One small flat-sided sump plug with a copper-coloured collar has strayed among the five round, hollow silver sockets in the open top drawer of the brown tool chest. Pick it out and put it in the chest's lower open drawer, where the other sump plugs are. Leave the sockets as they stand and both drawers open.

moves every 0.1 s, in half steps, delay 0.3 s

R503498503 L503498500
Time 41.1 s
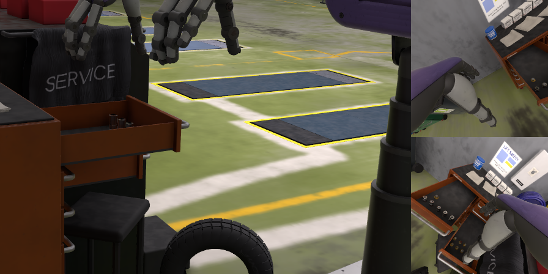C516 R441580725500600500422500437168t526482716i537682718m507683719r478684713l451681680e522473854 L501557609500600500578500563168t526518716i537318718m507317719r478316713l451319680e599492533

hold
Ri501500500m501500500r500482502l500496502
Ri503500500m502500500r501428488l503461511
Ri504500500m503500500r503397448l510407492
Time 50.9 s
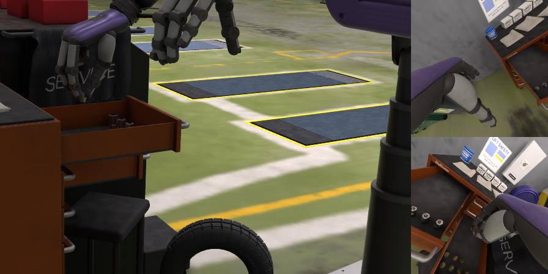C516 R421611717486599492415484450001t526568717i542598720m511591717r482575598l461573589e506491846 L501557609500600500578500563168t526518716i537318718m507317719r478316713l451319680e599492532

R503610500
R503608500
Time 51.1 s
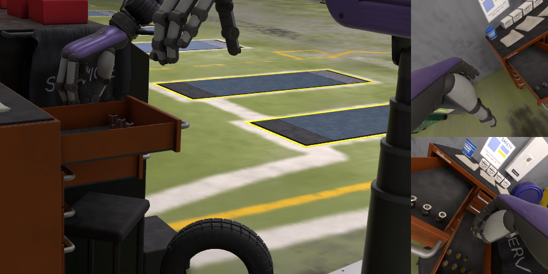C516 R421623718486599492415485450001t526568717i542598720m511591717r482575598l461573589e503497845 L502557609500600500578500563168t526518716i537318718m507317719r478316713l451319680e599492532

R504600501
R504588501
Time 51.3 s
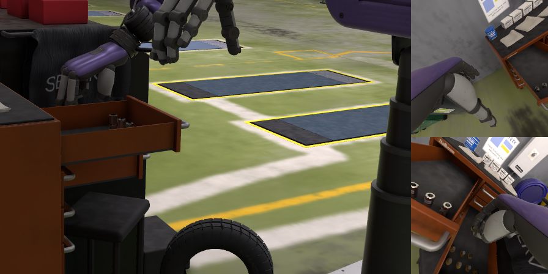C516 R421635718486599493415484450001t526568717i542598720m511591717r482575598l461573589e501505843 L502557609500600500578500563168t526518716i537318718m507317719r478316713l451319680e599492532

R504572498
R503558500
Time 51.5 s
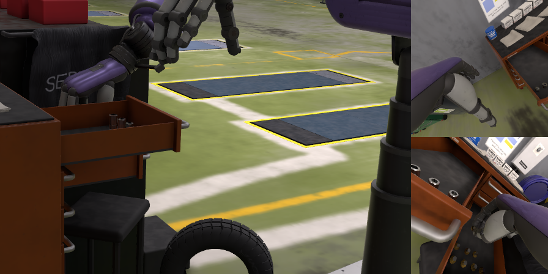C516 R421646718486599493415485450001t526568717i542598720m511591717r482575598l461573589e499512841 L501557609500600500578500563168t526518716i537318718m507317719r478316713l451319680e599492532

R503544500
R504532501t504507498
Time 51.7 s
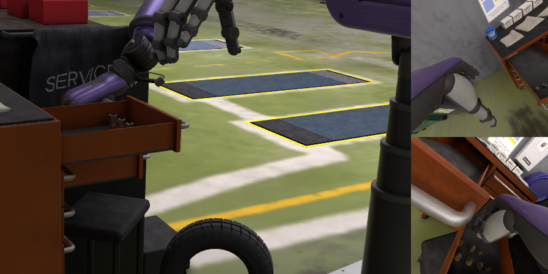C516 R421655718486599493415484450001t526568717i542598720m511591717r482575598l461573589e498519839 L501557609500600500578500563168t526518716i537318718m507317719r478316713l451319680e599492532

R503518500
R501506501
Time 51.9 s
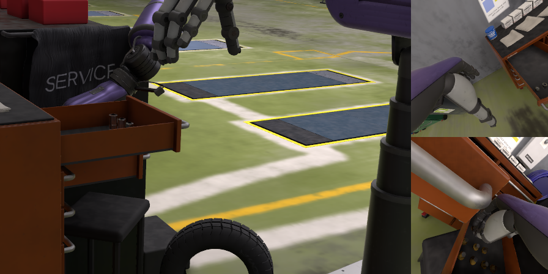C516 R421661718486599493415484450001t526568717i542598720m511591717r482575598l461573589e497524838 L501557609500600500578500563168t526518716i537318718m507317719r478316713l451319680e599492532

hold
hold
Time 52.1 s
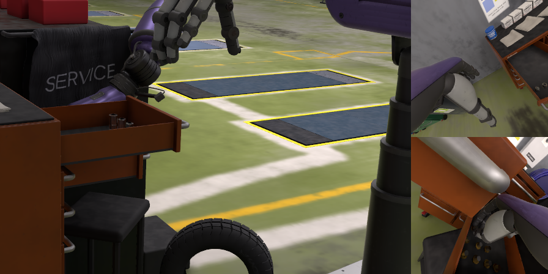C516 R422664718486599493415484450001t526567717i542598720m511591717r482575598l461573589e497527837 L501557609500600500578500563168t526518716i537318718m507317719r478316713l451319680e599492532

hold
hold
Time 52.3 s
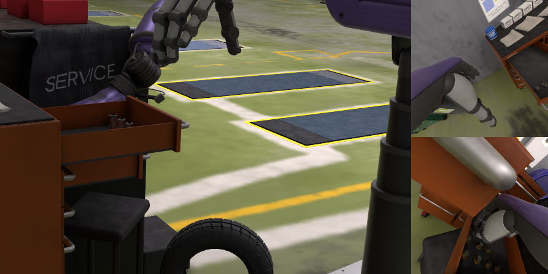C516 R421664718485599493415484451001t527568717i542599720m511591717r482575598l461573589e497528837 L501557609500600500578500563168t526518716i537318718m507317719r478316713l451319680e599492532

Rt502505499i498493498
R501502501t501502500i499498500
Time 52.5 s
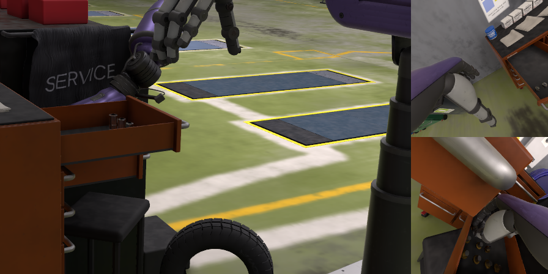C516 R421664718485599493415484451001t527568717i542599720m511591717r482575598l461573589e497528837 L501557609500600500578500563168t526518716i537318718m507317719r478316713l451319680e599492532

Rt500499500i500501500m500501500l500500501
Rt500497500i500502500m500503500l500500501
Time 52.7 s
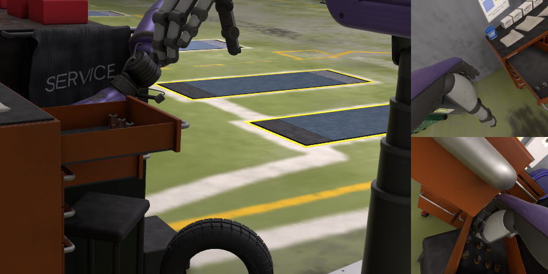C516 R421664718485599493415484451001t527568717i542599720m511591717r482575598l461573589e497528837 L502557609500600500578500563168t526518716i537318718m507317719r478316713l451319680e599492532

Rt500496500i500503499m500504500l501500500
R503496503t500495500i500504499m500505500l501500500
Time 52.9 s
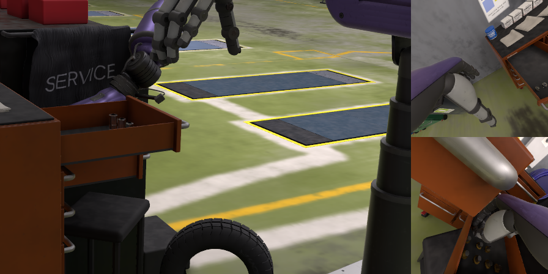C516 R421665717485599493415484451001t527568717i542600720m511591717r482575598l461573589e497528837 L502557609500600500578500563168t526518716i537318718m507317719r478316713l451319680e599492532

R503478503t500493500i500506499m500511501r501496505l502497506
R500458503t500497500i500501500m500508501r501496511l501498506
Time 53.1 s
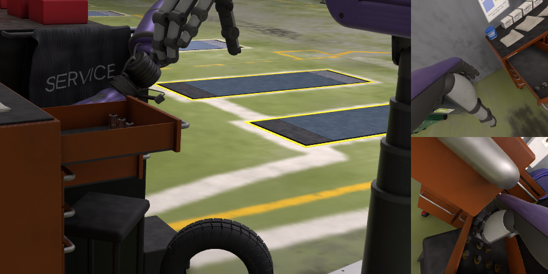C516 R421665718485599493415484451005t526566717i542601720m511593717r482575598l460573589e497528837 L501557609500600500578500563168t526518716i537318718m507317719r478316713l451319680e599492532

R502432504t500490500i499508500m500514501r501498508l501497510
R504414504t500491500i499507500m500511501r500499504l500499506
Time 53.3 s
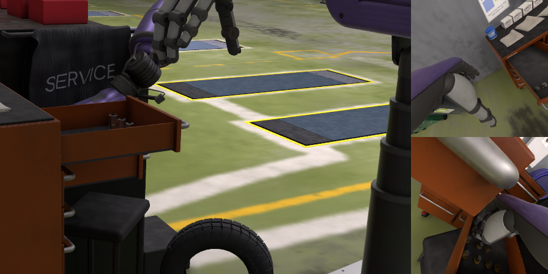C516 R422664718485599493415484451010t526563717i542603719m511596717r482575598l461573589e497528837 L501557609500600500578500563168t526518716i537318718m507317719r478316713l451319680e599492532

R509400505r500500504l500500505
R513398510l501500503
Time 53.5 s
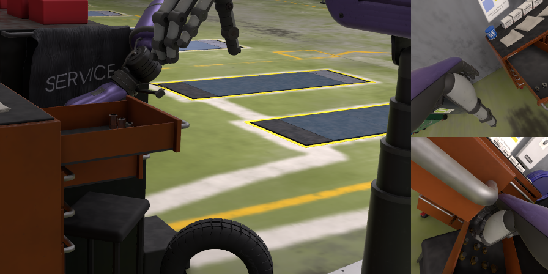C516 R421659718485599493415483451018t526560717i542605719m511603718r483571605l462571595e497525838 L501557609500600500578500563168t526518716i537318718m507317719r478316713l451319680e599492533

R516398512r500500504l501500503
R515404514r500500504
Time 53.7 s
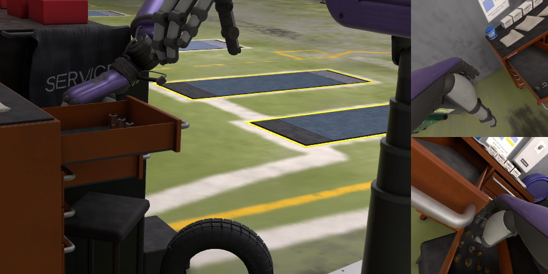C516 R422649718484598493415483451033t526553717i541612719m511611719r483571607l461570599e498518839 L501557609500600500578500563168t526518716i537318718m507317719r478316713l451319680e599492533

R513424512l501499502
R509446508r500500504
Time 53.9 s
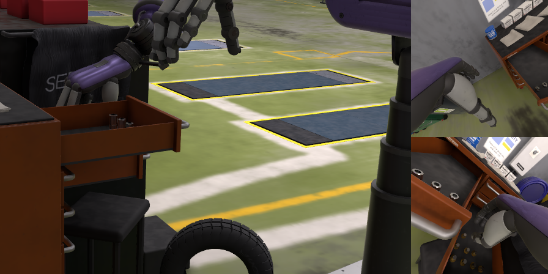C516 R423637719484598493414483451035t526551717i541613719m511613719r483571610l462570601e499510842 L501557609500600500578500563168t526518716i537318718m507317719r478316713l451319680e599492533

R504472504
R503490503l501499501
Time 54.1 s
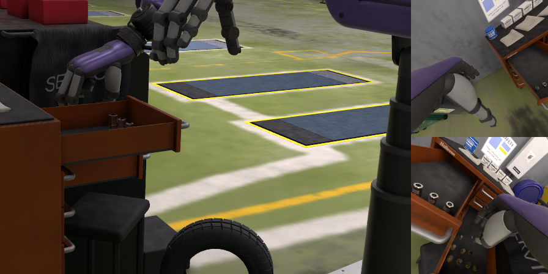C516 R425627720484598493415483451036t526551717i541613719m511613719r483571613l462570602e502501844 L502557609500600500578500563168t526518716i537318718m507317719r478316713l451319680e599492533

hold
hold
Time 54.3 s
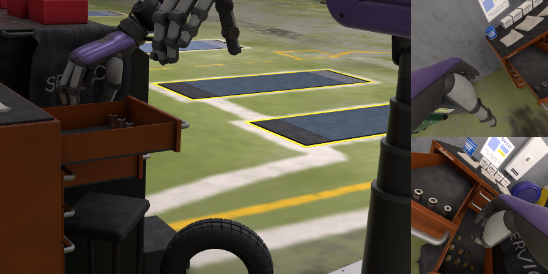C516 R425622720484599493414483451036t526551717i541613719m511613719r483571615l463569604e503495845 L502557609500600500578500563168t526518716i537318718m507317719r478316713l451319680e599492533

hold
hold
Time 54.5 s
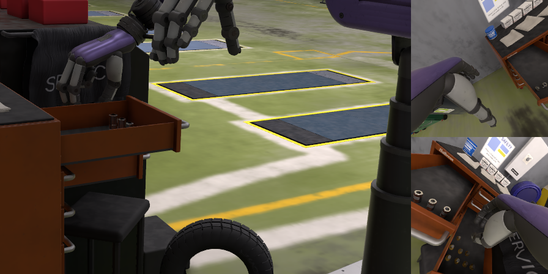C516 R426622720485599493414484451036t526551717i541613719m511613719r483571616l463568604e504495845 L502557609500600500578500563168t526518716i537318718m507317719r478316713l451319680e599492532

R502500504
hold
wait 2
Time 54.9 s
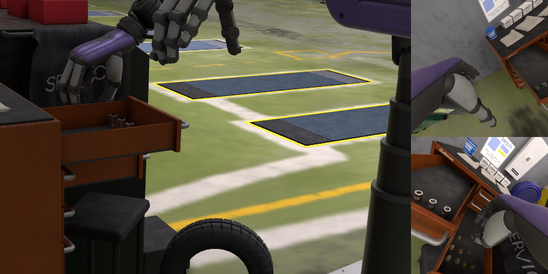C516 R426622720485599493415484451036t526551717i541613719m511613719r483571616l463568604e504495845 L502557609500600500578500563168t526518716i537318718m507317719r478316713l451319680e599492532

hold
hold
